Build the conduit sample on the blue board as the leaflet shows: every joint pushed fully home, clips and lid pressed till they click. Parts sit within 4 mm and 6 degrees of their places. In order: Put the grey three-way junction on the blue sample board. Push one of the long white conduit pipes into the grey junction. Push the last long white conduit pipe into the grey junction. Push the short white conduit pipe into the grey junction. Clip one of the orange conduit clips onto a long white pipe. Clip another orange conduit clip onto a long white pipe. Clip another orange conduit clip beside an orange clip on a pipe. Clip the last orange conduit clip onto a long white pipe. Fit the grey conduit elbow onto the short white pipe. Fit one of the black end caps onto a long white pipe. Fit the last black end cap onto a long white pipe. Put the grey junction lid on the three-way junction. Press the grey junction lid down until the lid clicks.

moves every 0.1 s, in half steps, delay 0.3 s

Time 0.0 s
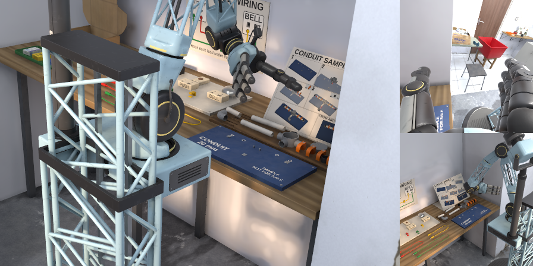C525 R555643632550528418417486445152t500408676i530590678m500590678r470590678e506529622

hold
B495500500
B482500500
B467500500
B459500500
B463500500
B477500500
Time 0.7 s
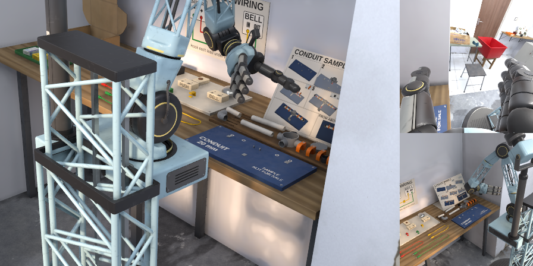C525 R552643629549528418417486446152t500408676i530590678m500590678r470590678e504529620

hold
hold
hold
hold
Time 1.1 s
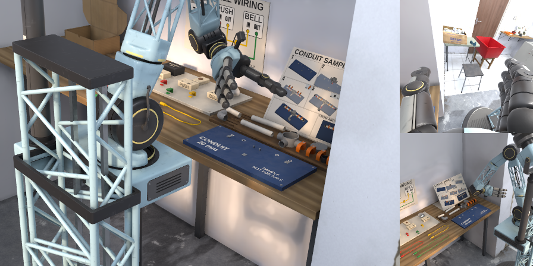C525 R543642619550528418417486445152t500408676i530590678m500590678r470590678e494529609

hold
hold
hold
hold
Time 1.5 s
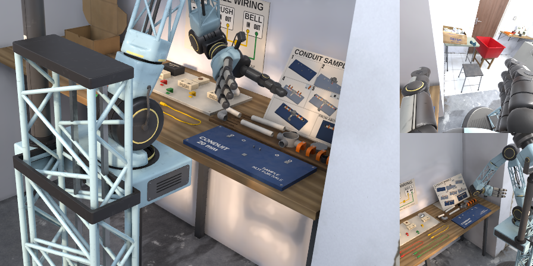C525 R543643620550528418417486445152t500408676i530590678m500590678r470590678e494529609

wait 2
R500498500e494504494
Re488508490
Re486512486
Re484512486
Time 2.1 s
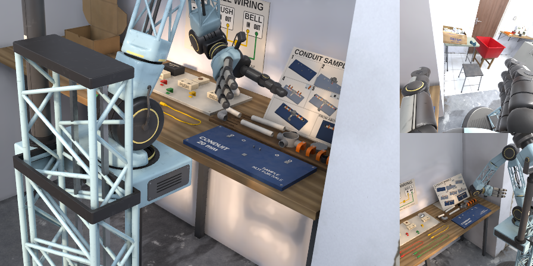C525 R543643620550528418417486445152t500408676i530590678m500590678r470590678e494529609

Re482514484
Re480518482
Re478522480
Re474524477
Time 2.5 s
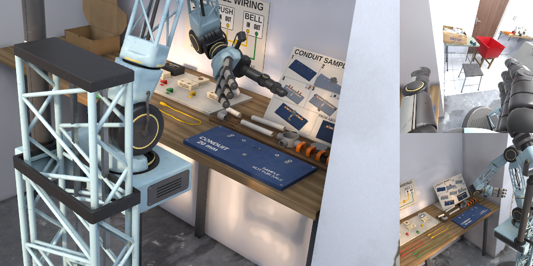C525 R543642620550529418417486445152t500408676i530590678m500590678r470590678e491531607

Re474526477
Re472528475
Re472530475
R500498498e472532475
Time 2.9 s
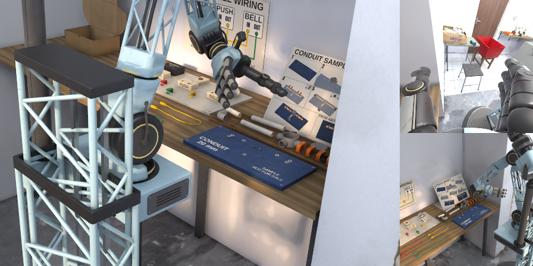C525 R543642620549529418417486445152t500408676i530590678m500590678r470590678e487536603

Re472532475
Re472534477
Re474536477
Re474538477
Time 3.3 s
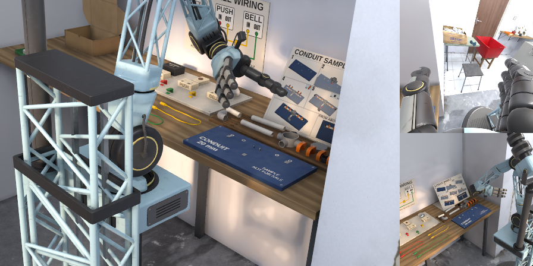C525 R543642620549529418417486445152t500408676i530590678m500590678r470590678e481542597

Re474538477
R498500500e474538479
Re476538482
R500500500e478538482
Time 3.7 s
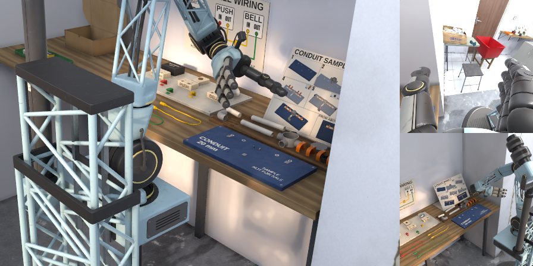C525 R543642620549529418417486445152t500408676i530590678m500590678r470590678e475550592

Re478538482
Re478540482
Re480542484
Re480542484
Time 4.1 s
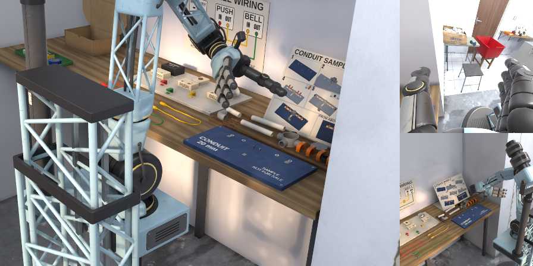C525 R543642620549529418417486445152t500408676i530590678m500590678r470590678e470558588

Re480542484
Re482538486
R500502500e486532490
Re490526492
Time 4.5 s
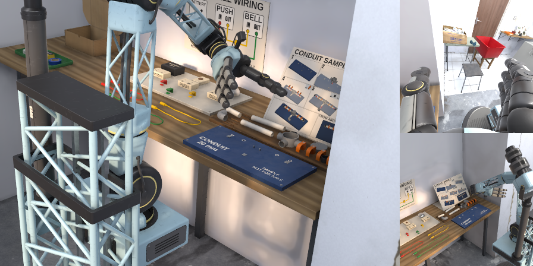C525 R543642620549529418417486445152t500408676i530590678m500590678r470590678e465566584

Re492520494
R500502500e494516496
Re496514496
hold
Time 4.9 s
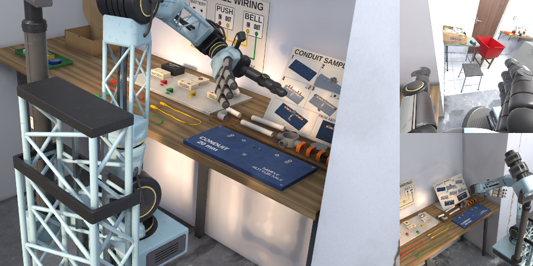C525 R543642620550529418417486445152t500408676i530590678m500590678r470590678e462574582

hold
hold
hold
hold
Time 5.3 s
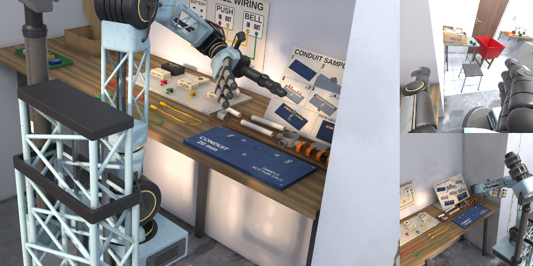C525 R543642620550528418417486445152t500408676i530590678m500590678r470590678e461577581

Ri500501499r500501499
Ri500509496r500509496
Ri500517491r500517491
Ri500526485r500526485
Ri500521487r500521487
Ri500515490r500515490
Ri500509492r500509492
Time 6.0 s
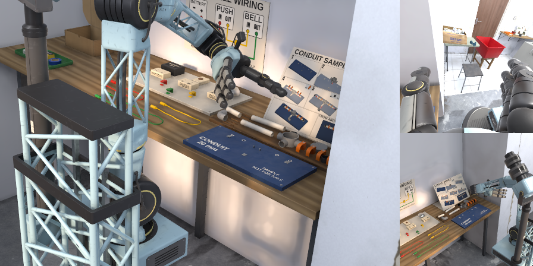C525 R543643620550528418417486445152t500408676i530599674m500590678r470599674e461576581

hold
hold
R500502504514506498500i500503497r500503497
R502504508528510497500i500503497r500503497
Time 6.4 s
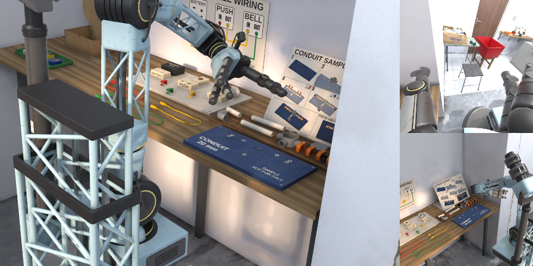C525 R543643620550528418417486445152t500407676i530623659m500590678r470623659e461576581

R504504510532514495500i500503497r500503497
R504506514532514495500i500503497r500503497
R504508518532514495500i500506494r500506494
R504508518534512495500
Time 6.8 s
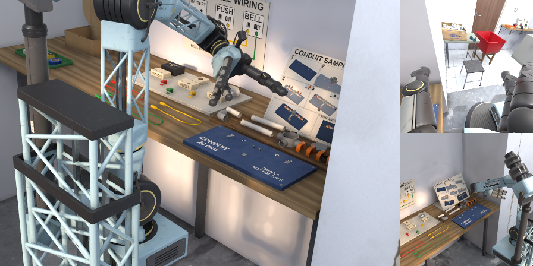C525 R543643621548533419416491447152t500407676i530619662m500590678r470619662e461576580

R504510520534512497500
R506512522534514497500
R505512526532514497500
R505512528532514497500
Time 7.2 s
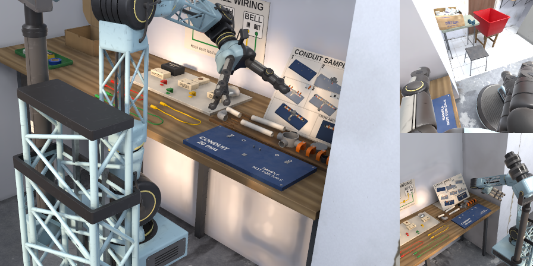C525 R543645624541550424411506456152t500407676i530618663m500590678r470618663e460576579

R505514530534512497500
R507514532534512497500
R505514536532514497500
R507516540532514497500
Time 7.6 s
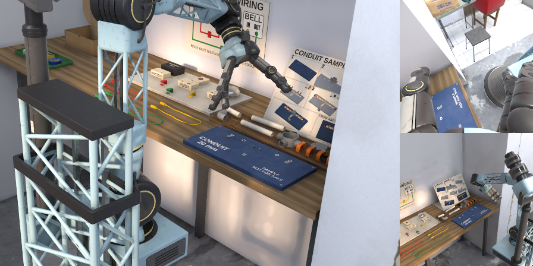C525 R544648629536566434407518468152t500407676i530619662m500590678r470619662e459576579

R507518540532514497500
R507518542534514497500
R507518546534516499500
R509518546532516499500
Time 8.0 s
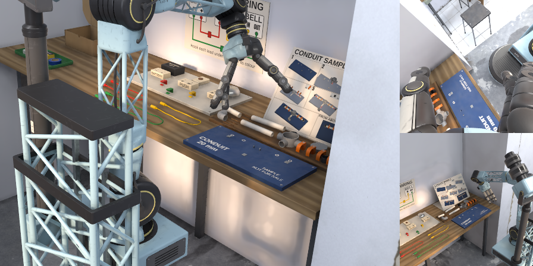C525 R545651637531579447405526483152t500407676i530619662m500590678r470619662e459576578

R509520548532516499500
R507520552532514499500
R507520554532514499500
R509520556534516499500
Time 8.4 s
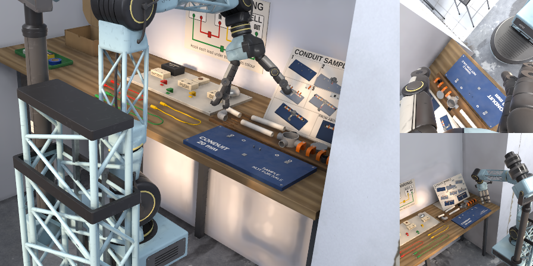C525 R547656648527590466405530504152t500407676i530619662m500590678r470619662e460576579

R509520556534516501500
R509520558532516501500
R511520560532516501500
R509520562532518501500
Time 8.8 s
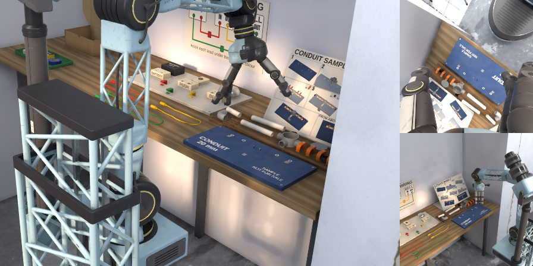C525 R548660660525595484407528522152t500407676i530619662m500590678r470619662e462576579

R509520562532518501500
R509522564532516501500
R509522564532516501500
R509522564532516501500
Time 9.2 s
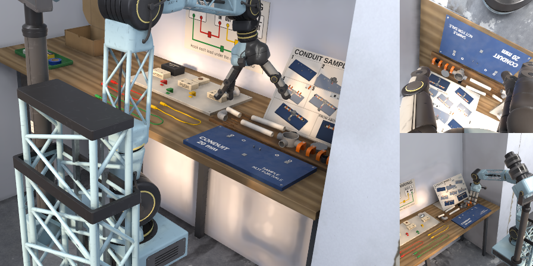C525 R550664672523597500410522538152t500407676i530619662m500590678r470619662e464576581

R509520566532518501500
R507520562530516501500
R503514538520510500500
hold
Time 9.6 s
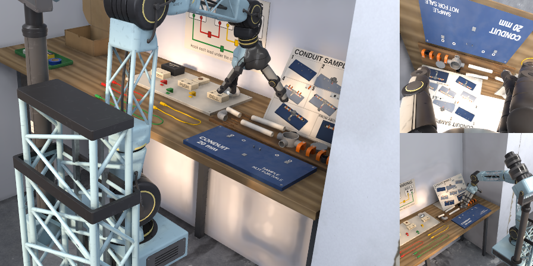C525 R552669687524595520417509555152t500407676i530619662m500590678r470619662e467577583

R500500500
R500500500502498500500
R500500500
hold
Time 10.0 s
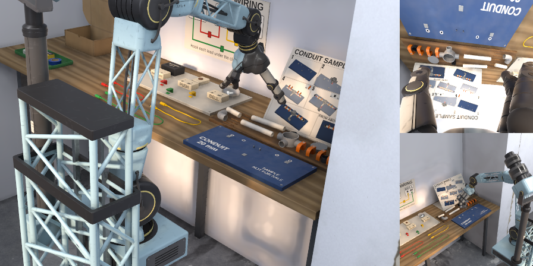C525 R553672696525592531422500563152t500407676i530619662m500590678r470619662e469577584

hold
hold
R508506502504514504500t500503500m500497500
R516512502508530510500t500507500m500493500
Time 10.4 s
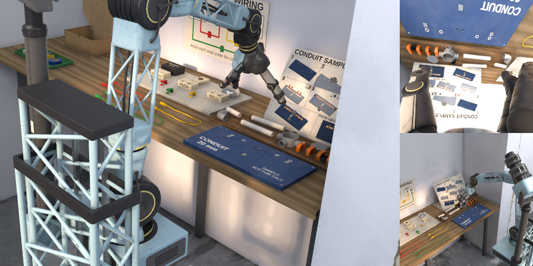C525 R553671696525591532421500562152t500407676i530619662m500590678r470619662e469577584

R520516504510536512500t500509500m500491500
R518516504512536512500t500510500m500490500
R518516504512536510500t500510499m500490499
R518516502510536510500t500508499m500490499
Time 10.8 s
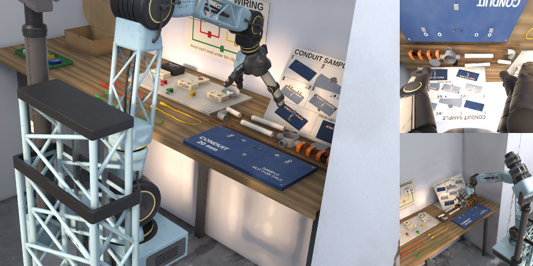C525 R555673697525591532431494572149t500413676i530619662m500584679r470619662e470577585

R518514502510534512500t500507500m500490500
R518514504512534512500t500506500m500490500
R520514504512536510500t500507500m500489500
R518514504510536510500t500508500m500489500
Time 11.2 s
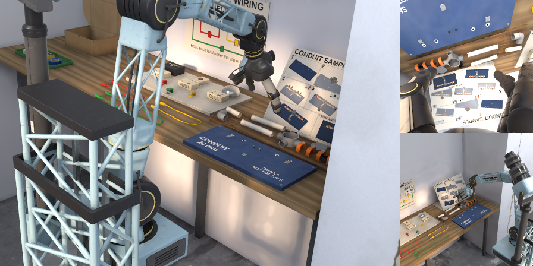C525 R559676698526591532453483587124t500424676i530619662m500571678r470619662e473577587

R518514502510534512500t500508499m500489500
R518516502512534512500t500508499m500489500
R518516502512534512500t500508500m500489500
R518514504510534510500t500509500m500495500
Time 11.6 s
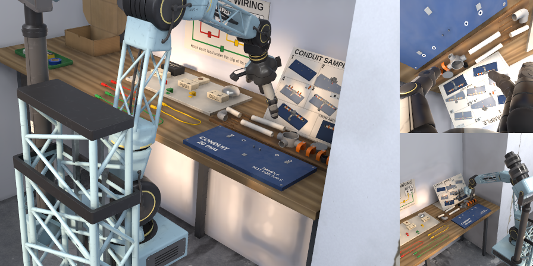C525 R563679698527591532480473594103t500432676i530619662m500558678r470619662e476578589

R518514504510536512500t500510500m500496500
R518516504510536512500t500510500
R518518504510534514500t500509500
R518516504510534514500t500502500m500494500
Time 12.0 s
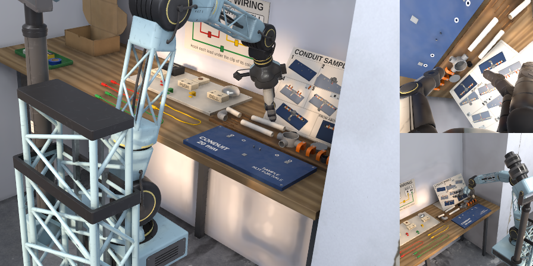C525 R567683699527591532507465594083t500441676i530619662m500548678r470619662e480578592

R520516502510534514500t500511499i500503497m500479497r500503497
R518518502510534514500t500502500i500506495m500501500r500506495
R518518504508534514500t500502500m500506500
R518518504508536514500i500505496r500505496
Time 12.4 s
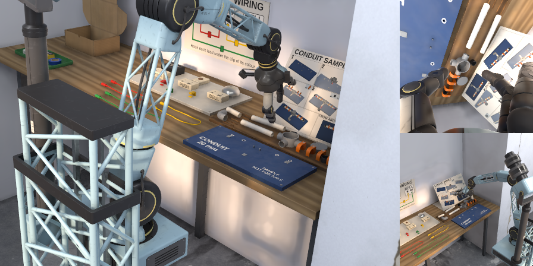C525 R570686700526591531531462587073t500449676i530619662m500545678r470619662e484580595

R520520504508536516500i500503497r500503497
R520518502508534516500
R520518502506534516500
R518518504506536516500
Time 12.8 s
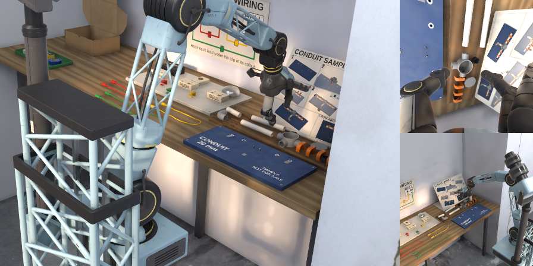C525 R575690701524592530560462571068t500453676i530623658m500544678r470623658e488581598

R518518506506536514500
R518520502506536514500
R520520504506534514500
R520518504506534514500
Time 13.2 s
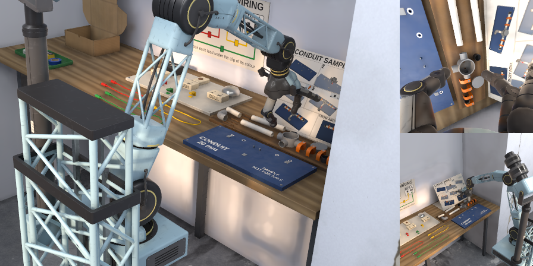C525 R578694702520594528578467553068t500453676i530625657m500544677r470625657e492583602

R518518504504536514500
R518518504504536514500
R518524502504532514500
R514528502504526510500
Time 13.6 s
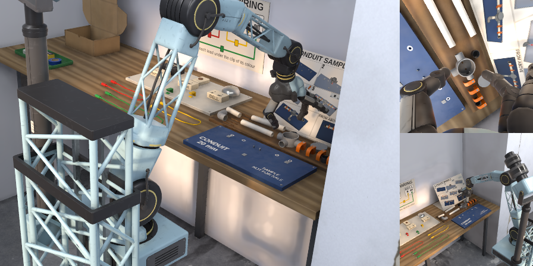C525 R582699703517595527593476526068t500453676i530625657m500544677r470625657e497585606

R508520502502516506500
hold
hold
hold
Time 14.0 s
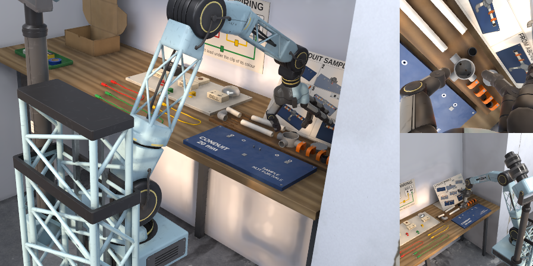C525 R586704703514596525599484505068t500453676i530625657m500544677r470625657e501588611

R502516500
R502530500500500498500e514510504
R502538500
R502534498
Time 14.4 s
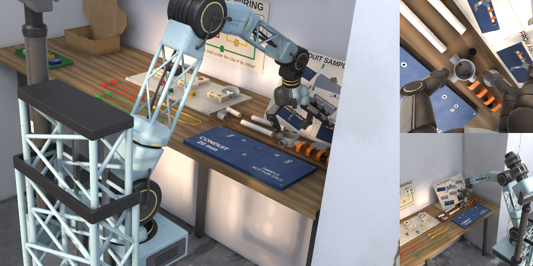C525 R586704703514596525599485504068t500453676i530625657m500544677r470625657e501588612

R500528498
R500520500
R500508500
R500502500
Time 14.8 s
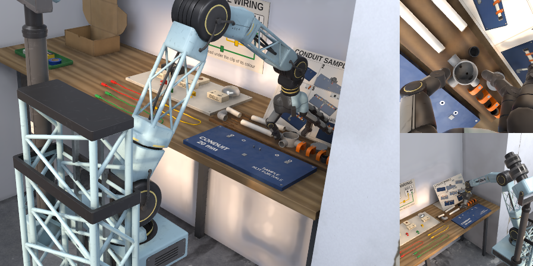C525 R586711703514596525599484504068t500453676i530625657m500544677r470625657e504590613

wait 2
Rt500503500m500497500
Rt500507500m500493500
Rt500510500m500490500
Rt500503500m500499500
Rt500503500i500498502m500496500r500498502
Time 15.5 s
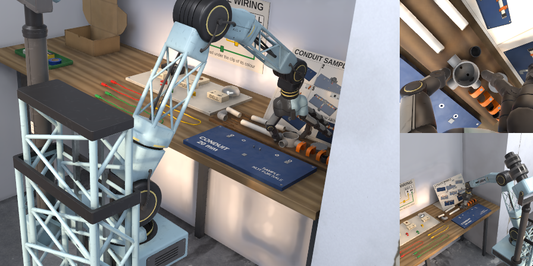C525 R586713703515596525599484504068t500453676i530625657m500544678r470625657e505590613

Rt500505499i500493506m500491498r500493506
Rt500507499i500493506m500487498r500493506
Ri500492506r500492506
Rt500509498i500492506m500488498r500492506
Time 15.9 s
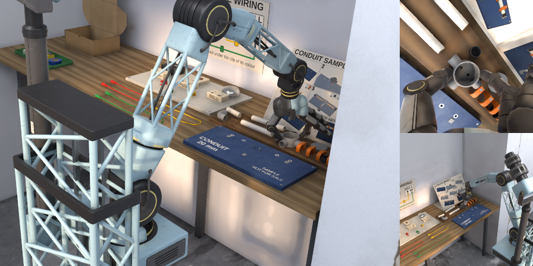C525 R586713703515596525599484504056t500459676i530624658m500538678r470624658e505590613

Rt500510498i500492506r500492506
Ri500492505m500488498r500492505
Ri500492505r500492505
Ri500492505r500492505
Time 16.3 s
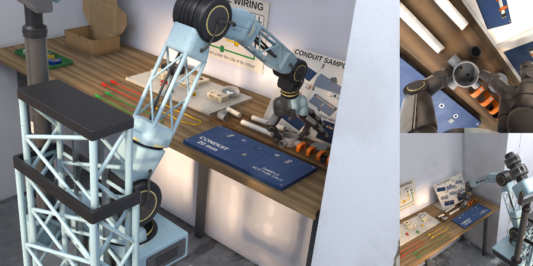C525 R586713703515596525599484504054t500459676i530615665m500536677r470615665e505590613

R500496500i500492505r500492505
R500488500i500493504r500493504
R498472498
R494452496
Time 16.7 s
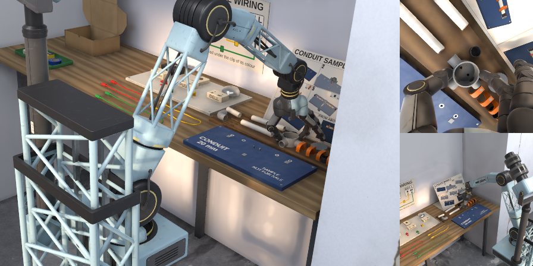C525 R586713703515596525599484504054t500460676i530605671m500537678r470605671e505590613

R474448487502500494500
R443464471506500484500
R419482458508500482500
R411492454506500490500i500498500r500498500
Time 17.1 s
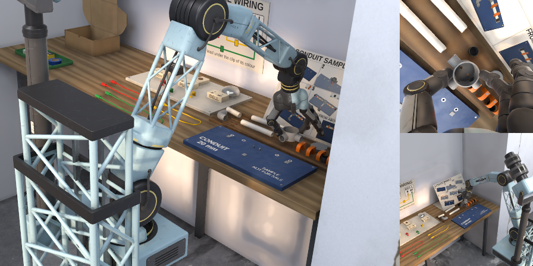C525 R585706703515596525599483504054t500460676i530599675m500537678r470599675e502589611

R413502456500500502500
R415508458492498516500i500498501r500498501
R433520465490496520500
R462536479
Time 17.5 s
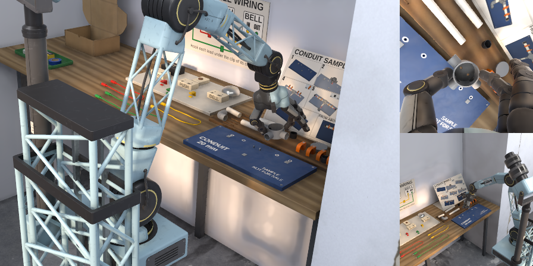C525 R569703694524592530597474502054t500460676i530597675m500537678r470597675e486581600

R486534494496498506500
R496518500
R500504500
hold
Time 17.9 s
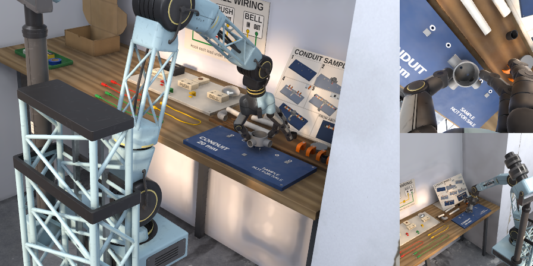C525 R557707688516595526598483505054t500460676i530596676m500537678r470596676e481580595

hold
R500502500
R500506500
R500510500
R500512500
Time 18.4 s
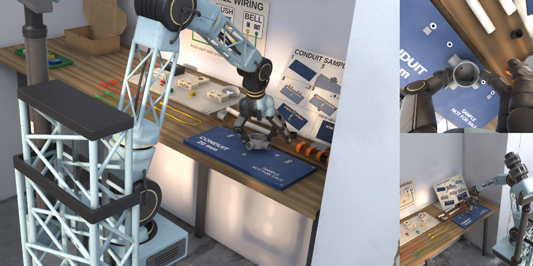C525 R557709688514596525599484506054t500460676i530596676m500537678r470596676e482580596

R500510500502502500500
R500510500
R500510500500500500500
R500510500
